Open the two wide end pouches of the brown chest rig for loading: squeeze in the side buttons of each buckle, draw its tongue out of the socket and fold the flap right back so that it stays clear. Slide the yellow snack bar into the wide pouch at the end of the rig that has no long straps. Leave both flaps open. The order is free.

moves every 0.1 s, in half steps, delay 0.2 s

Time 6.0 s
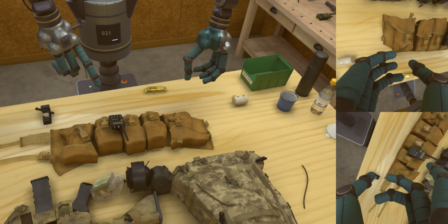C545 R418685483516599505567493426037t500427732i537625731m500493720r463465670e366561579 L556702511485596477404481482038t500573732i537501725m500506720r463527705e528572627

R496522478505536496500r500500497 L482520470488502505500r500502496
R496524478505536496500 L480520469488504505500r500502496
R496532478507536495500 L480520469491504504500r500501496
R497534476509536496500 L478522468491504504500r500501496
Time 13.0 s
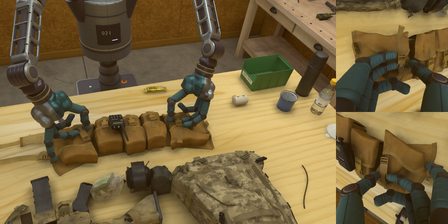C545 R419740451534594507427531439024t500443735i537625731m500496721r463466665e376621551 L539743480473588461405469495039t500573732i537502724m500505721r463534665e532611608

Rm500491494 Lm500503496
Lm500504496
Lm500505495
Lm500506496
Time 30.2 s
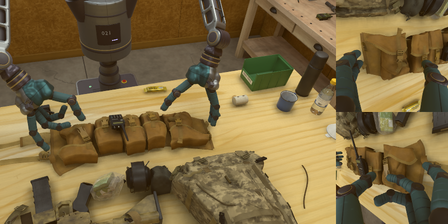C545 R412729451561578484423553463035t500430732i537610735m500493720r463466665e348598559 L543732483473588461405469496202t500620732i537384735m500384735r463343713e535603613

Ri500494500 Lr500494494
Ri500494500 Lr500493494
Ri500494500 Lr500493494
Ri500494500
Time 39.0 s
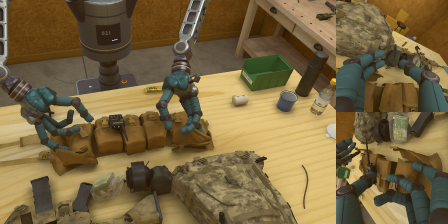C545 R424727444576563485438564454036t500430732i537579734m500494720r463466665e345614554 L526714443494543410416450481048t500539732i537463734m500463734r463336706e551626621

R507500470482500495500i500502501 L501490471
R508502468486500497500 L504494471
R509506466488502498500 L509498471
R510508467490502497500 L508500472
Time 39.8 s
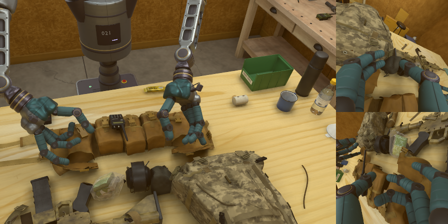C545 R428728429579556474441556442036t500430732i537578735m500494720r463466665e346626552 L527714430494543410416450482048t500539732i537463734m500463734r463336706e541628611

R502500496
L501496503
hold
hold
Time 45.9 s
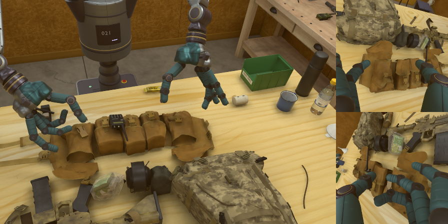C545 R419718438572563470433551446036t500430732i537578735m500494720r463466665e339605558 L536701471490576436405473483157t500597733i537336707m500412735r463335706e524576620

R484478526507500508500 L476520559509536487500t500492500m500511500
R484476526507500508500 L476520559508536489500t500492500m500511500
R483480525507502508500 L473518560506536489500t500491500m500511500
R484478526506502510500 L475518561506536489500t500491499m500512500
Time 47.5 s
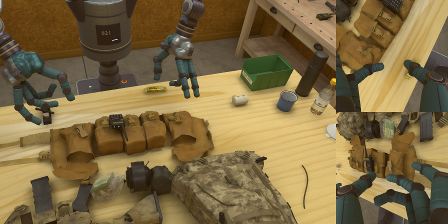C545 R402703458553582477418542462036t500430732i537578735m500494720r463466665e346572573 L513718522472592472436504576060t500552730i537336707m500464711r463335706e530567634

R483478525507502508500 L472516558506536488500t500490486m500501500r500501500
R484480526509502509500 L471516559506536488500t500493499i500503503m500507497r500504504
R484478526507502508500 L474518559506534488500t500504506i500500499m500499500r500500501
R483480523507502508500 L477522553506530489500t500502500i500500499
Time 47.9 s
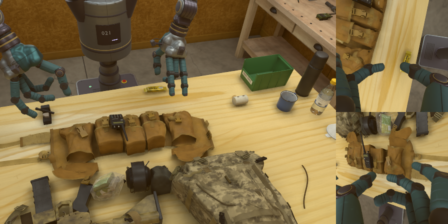C545 R398700462548585479415539465036t500430732i537578735m500494720r463466665e348567576 L508722533474595481456506589046t500539713i537336707m500465711r463336707e528565634

R483480523507502508500 L480528543506524492500t500499494i500499499m500499500
R487482520505502507500 L486540531505516496500t500495496i500506505m500508497r500503502
R491484518503502506500 L493550517t500499495i500499500m500499500r500497497
R492488516503502506500 L498554512r500495495
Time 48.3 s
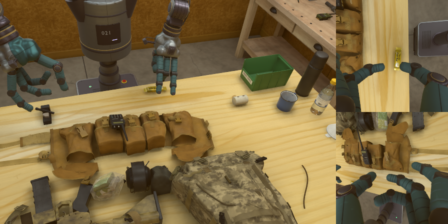C545 R394696467543588482412536469036t500430732i537578735m500494720r463466665e350562580 L503729543477597489476506597043t500538711i537337707m500467709r463340710e525565632

R494488512504500505500 L499552511t500501496r500494494
R494490511504500505500 L497544510r500494494
R495492509 L498532508r500494494
L500518504r500493494
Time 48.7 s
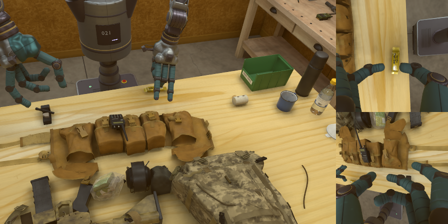C545 R392695470539590483411534470036t500430732i537578735m500494720r463466665e352560582 L503740545477597490477505597045t500538708i537336707m500464710r463342712e527571627

R500494504
Lr500494494
Lr500497497
hold
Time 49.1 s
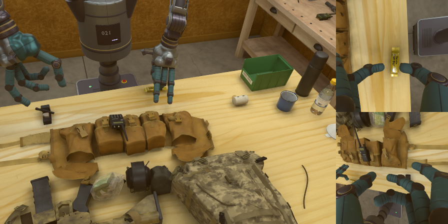C545 R392695470539591484410533470036t500430732i537578735m500494720r463466665e352559582 L503743545477597490476505597045t500538707i537336707m500464710r463337708e527572626

Lr500495495
Lr500495495
L501498503
Lr500495495
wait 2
L488524505500502500500
L479548509500506500500
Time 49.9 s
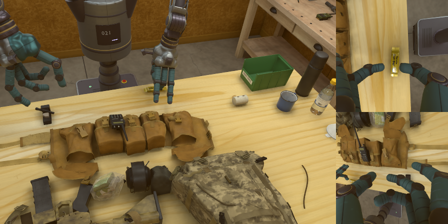C545 R392695470539591484410533470036t500430732i537578735m500494720r463466665e352560582 L503743545477597490476505597045t500538707i537336707m500464710r463339710e527572626

R500498500 L477558510500506500500
L486544506498504499500
R501496503 L493532505
L497522505
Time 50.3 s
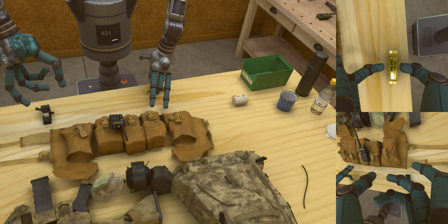C545 R392695470539591484410533470036t500430732i537578735m500494720r463466665e352560582 L499753546477597491480504598046t500538707i537336707m500464710r463339710e527577622

L500514504
L501508503
Lt500501502
hold
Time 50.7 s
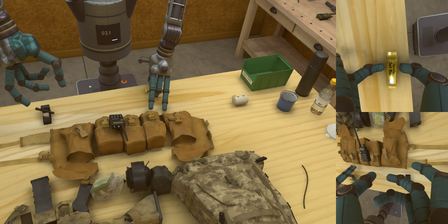C545 R392695470539591484410533470036t500430732i537578735m500494720r463466665e352560582 L498757547477597491480505598045t500537706i537336707m500464710r463339710e527580619

L500506500t500502503
hold
Lt500499503m500502501r500496497
Lt500493502m500508501
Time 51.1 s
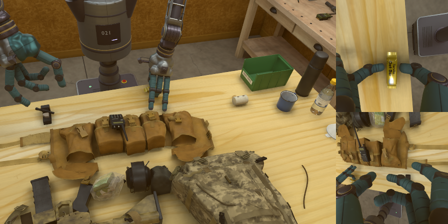C545 R392695470539591484410533470036t500430732i537578735m500494720r463466665e352560582 L498757547477597491480504598045t500537706i537336707m500464710r463339710e527581619

Lt500489501m500512500
Lt500490501m500511500
Lt500493501m500505500
Lt500505501m500502499
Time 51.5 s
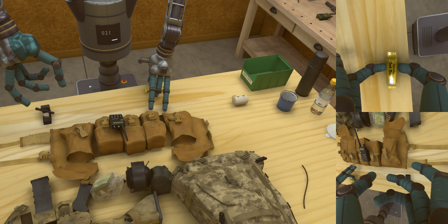C545 R392695470539591484410533470036t500430732i537578735m500494720r463466665e352560582 L498757547477597492480504598030t500531706i537336707m500472711r463336707e527581619

Lt500503500i500504503m500506497r500507506
Lt500500499i500509508m500510495r500510508
L500506504i500513511r500510508
Lt500496500i500511508m500510496r500510508
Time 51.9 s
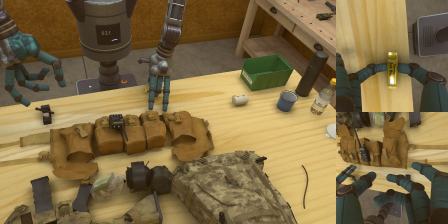C545 R392695470539591484410533470036t500430732i537578735m500494720r463466665e352560582 L498757547477597491480504598029t500531705i537340710m500474710r463339709e527581619

Lt500495500i500509507r500510508
Li500507505r500510508
Li500508505r500510507
Li500505503m500510496r500510507
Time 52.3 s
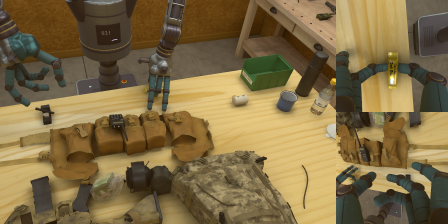C545 R392695470539591484410533470036t500430732i537578735m500494720r463466665e352560582 L498757547478597490480506598027t500531706i537353721m500476710r463345714e526580619

L500498504i500504502r500510507
L500490504i500505503r500511507
L500478504t500494499i500506503r500511507
L501466503t500494498i500506503r500511507
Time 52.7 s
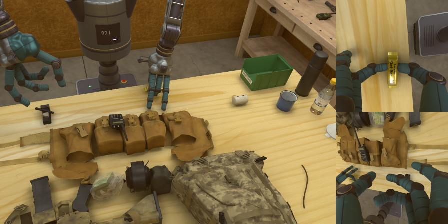C545 R392695470539591484410533470036t500430732i537578735m500494720r463466665e352560582 L498757547478597489480507598027t500532707i537360725m500476710r463349717e526580619

L502446496i500505502r500511507
L503428490t500496498i500505503m500506497r500511506
L506414485t500497498i500506503m500505498r500511506
L508416481502496501500t500496498m500506497r500510505
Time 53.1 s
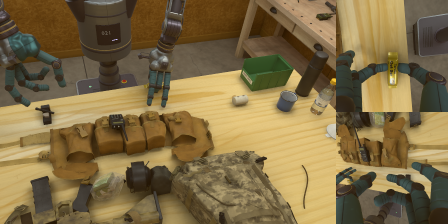C545 R392695470539591484410533470036t500430732i537578735m500494720r463466665e352560582 L499749546478597490480506598027t500531707i537368729m500476710r463362725e526576622

L516432470499486502500t500495498i500502501m500508497r500509504
L523454460498478504500i500502500
L530474452498470504500t500494498m500510496r500503501
L531484444496464503500
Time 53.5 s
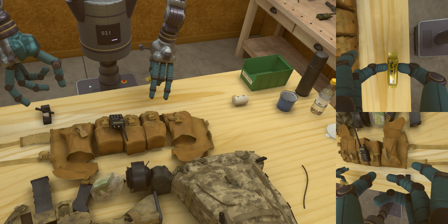C545 R392695470539591484410533470036t500430732i537578735m500494720r463466665e352560582 L501733540478597487471506596027t500531707i537372731m500476710r463375732e524567628

L530486443494462503500t500493497i500502501m500511495
L529484445492462503500
L533484445493462501500
L531484444493462501500
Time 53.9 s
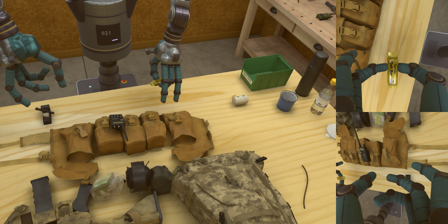C545 R392695470539591484410533470036t500430732i537578735m500494720r463466665e352560582 L508730527480596479446507584027t500531707i537375732m500476711r463376732e522568626

L531486444493462501500
L531486446493462501500
L530486443491464500500
L530484443491464500500
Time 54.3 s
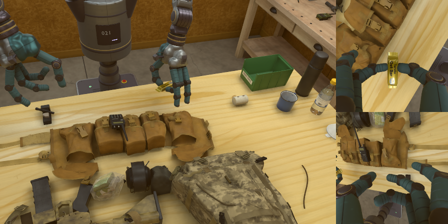C545 R392695470539591484410533470036t500430732i537578735m500494720r463466665e352560582 L514728517485595473428508568027t500531707i537376732m500476711r463376732e519568623

L529484445493462501500
L530484443493462501500
L530486443493462501500
L530486443492462498500
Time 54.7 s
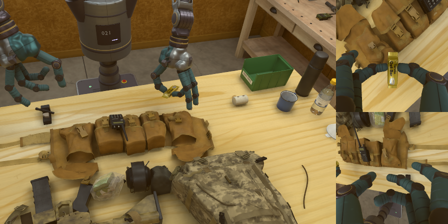C545 R392695470539591484410533471036t500430732i537578735m500494720r463466665e352560582 L521726504491594466411508546027t500531707i537376732m500476711r463376732e513570618

L529486445492462498500
L527484444492464498500
L530484443494464499500
L531486442494462499500
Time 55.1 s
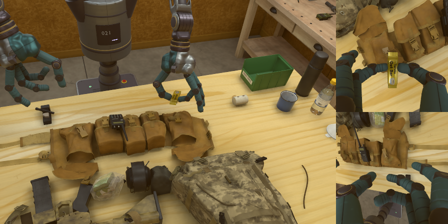C545 R392695470539591484410533470036t500430732i537578735m500494720r463466665e352559582 L527724492500592461402508519027t500531707i537376732m500476711r463376732e505572611

L530486443492462498500
L530486443492462498500
L529488441492464498500
L527492435490468497500
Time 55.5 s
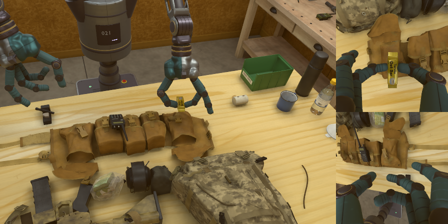C545 R392695470539591484410533471036t500430732i537578735m500494720r463466665e352559582 L534722479510591460401507492027t500531707i537376732m500476711r463376732e495578603

L523502426487480495500
L519510415483490493500
L519518408480496494500t500493497m500510496
L516520405479498493500
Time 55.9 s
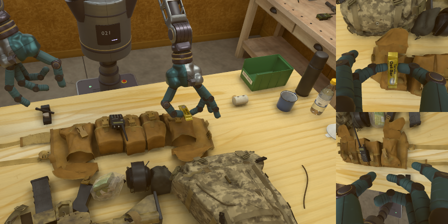C545 R392695470539591484410533471036t500430732i537578735m500494720r463466665e352559582 L539721464517589458404506472027t500531707i537376732m500476711r463376732e487589595

L515522406477500492500
L514524413477502492500
L512532434480502494500
L509540457486500497500
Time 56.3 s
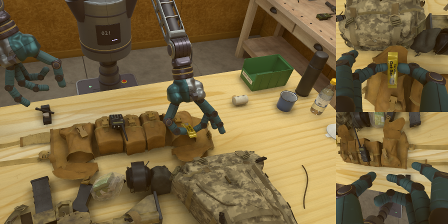C545 R392695470539591484410533471036t500430732i537578735m500494720r463466665e352559582 L543726444521583449405506470027t500531707i537376732m500476711r463376732e487608587

L504548479
L505550494
L504542500494502499500
L503528504
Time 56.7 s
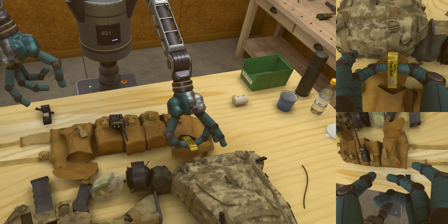C545 R392695470539591484410533470036t500430732i537578735m500494720r463466665e352559582 L544736434522580444405505469027t500531707i537376732m500476711r463376732e489629584

L502512505
hold
Lm500510496
Lt500496498i500501500m500506498r500501501
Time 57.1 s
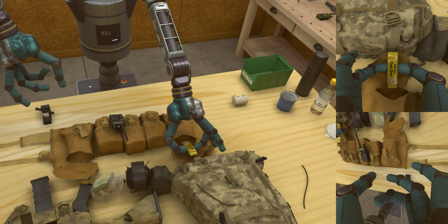C545 R392695470539591484410533470036t500430732i537578735m500494720r463466665e352559582 L544740434522579442405505470027t500531707i537376732m500476711r463376732e490631583

Li500500499m500505499r500499500
Li500498499r500498499
Lt500497499i500496498r500497499
L503496508m500506497r500497499
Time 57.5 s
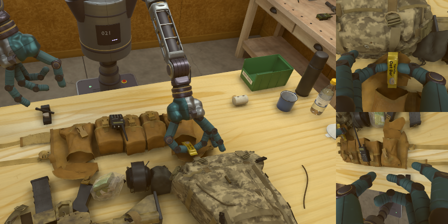C545 R392695470539591484410533470036t500430732i537578735m500494720r463466665e352559582 L544740434522579442405505470028t500531707i537377732m500475712r463376732e490630584

hold
L502494505
hold
hold
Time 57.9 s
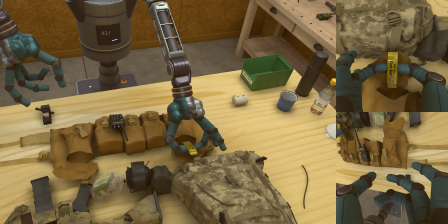C545 R392695470539591484410533470036t500430732i537578735m500494720r463466665e352559582 L544740435522579442405505470028t500531707i537373731m500475712r463372731e490630584

Li500492496r500494497
Lr500492496
hold
Li500493496r500493496
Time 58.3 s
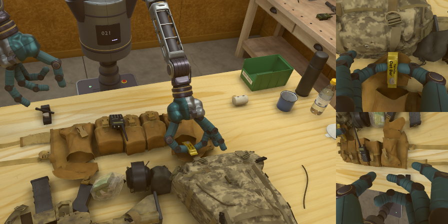C545 R392695470539591484410533470036t500430732i537578735m500494720r463466665e352559582 L544740434522579442405505470028t500531707i537368728m500475712r463368729e490630584

Li500493496r500493496
Li500493496r500493496
Li500493496r500493496
Li500493495r500494496
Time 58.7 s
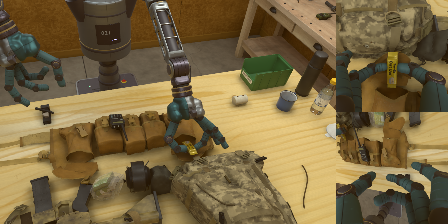C545 R392695470539591484410533470036t500430732i537578735m500494720r463466665e352559582 L544740434522579442405505470028t500531707i537360724m500475712r463360724e490630584

hold
hold
L501506507
L499516511
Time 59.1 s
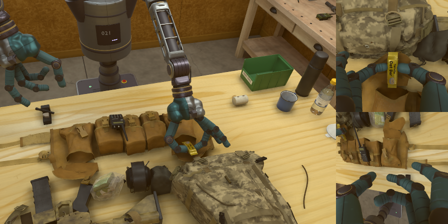C545 R392695470539591484410533470036t500430732i537578735m500494720r463466665e352559582 L544740434522579442405505470028t500531707i537354719m500475712r463354721e490630584

L499520515502500501500
L499514515502500501500
L499510520506500501500
L497510523508500502500
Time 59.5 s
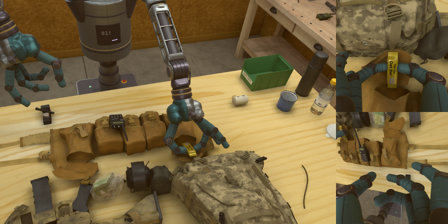C545 R392695470539591484410533470036t500430732i537578735m500494720r463466665e352559582 L544744436522579443405505470028t500531707i537353719m500475712r463354720e490631583

L496508525508500502500
L496508525510500503500
L496506525511500501500
L499506524512500502500i500493495r500495496
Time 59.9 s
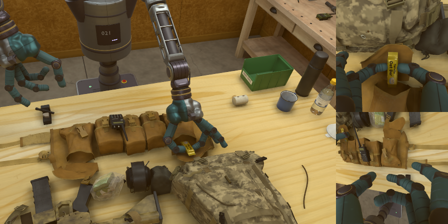C545 R392695470539591484410533470036t500430732i537578735m500494720r463466665e352559582 L543747440521583448405505471028t500531707i537353719m500475712r463354721e489631583

L498506521510498503500r500494496
L499506520i500493495r500493495
Li500493495r500493495
L499504511503496499500i500493495
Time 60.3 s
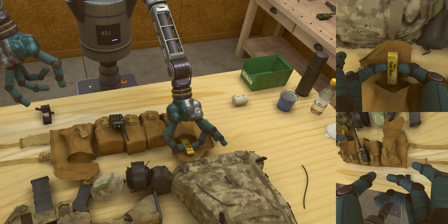C545 R392695470539591484410533470036t500430732i537578735m500494720r463466665e352559582 L542748443519586452404506472027t500531707i537347715m500475712r463351719e490633583

Li500493495r500496497
Li500494495
hold
Lt500498499i500498498m500505498r500497498
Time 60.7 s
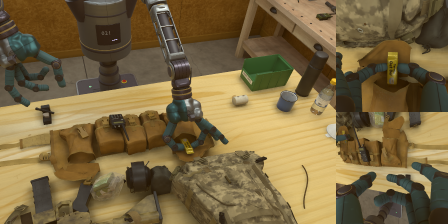C545 R392695470539591484410533470036t500430732i537578735m500494720r463466665e352559582 L542749443519586453404506473027t500530707i537339709m500475712r463349717e490633583

Lt500499500i500501501m500502500r500499499
Lt500501500i500502502m500499500r500501500
Lt500502500m500499500r500500499
Lt500503500m500498499r500499499
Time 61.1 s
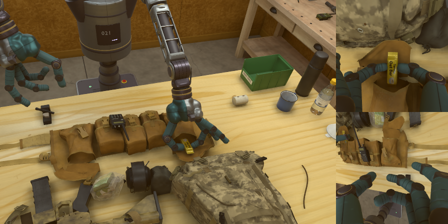C545 R392695470539591484410533470036t500430732i537578735m500494720r463466665e352559582 L542749443519586453404506473028t500530707i537337707m500474713r463350718e490633584

Lt500503500m500498499r500499500
Lt500507501m500493499
L500502509t500511503i500499499m500492499r500493495
Lt500512503i500498498r500490492
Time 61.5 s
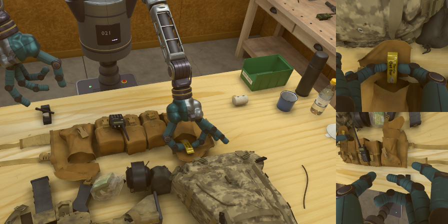C545 R392695470539591484410533470036t500430732i537578735m500494720r463466665e352559582 L542749443519586453404506473032t500532706i537339709m500472712r463351719e491633584

Lt500510503m500497499r500488491
Lt500508503i500498499r500485487
Lr500491493
Lt500505504r500498498
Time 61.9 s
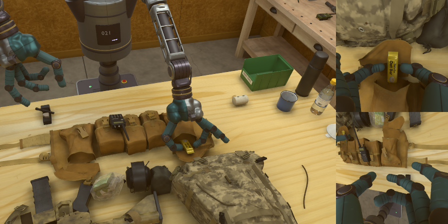C545 R392695470539591484410533470036t500430732i537578735m500494720r463466665e352559582 L542749444519586453404506472047t500540708i537337707m500464711r463340710e490633584

Li500501500r500498498
Lr500500499
L496502503t500506507i500499499m500497504r500501500
L497486501t500512517i500494494m500496512
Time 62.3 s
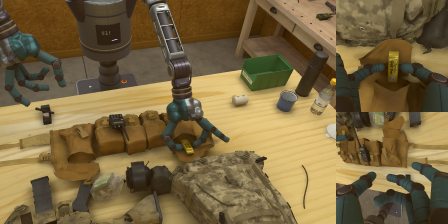C545 R392695470539591484410533470036t500430732i537578735m500494720r463466665e352560582 L543748444519586454405506471049t500542709i537338709m500465711r463335706e490632584

L498470499t500518524i500494494m500491521r500499500
L499458497t500516520i500495495m500493517
L502460496t500512512i500494494m500493511
L509470491497498496500t500510506i500494494m500495505
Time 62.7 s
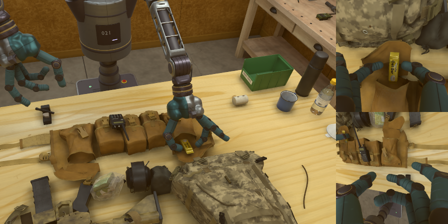C545 R392695470539591484410533470036t500430732i537578735m500494720r463466665e352560582 L543744444519586453404506471062t500547724i537341711m500456727r463335706e490630584

L520472488494498495500t500501499i500494494
L531474484490498493500i500494494m500498501
L541476483488498489500t500493495i500494494
L544480485486498488500t500496499
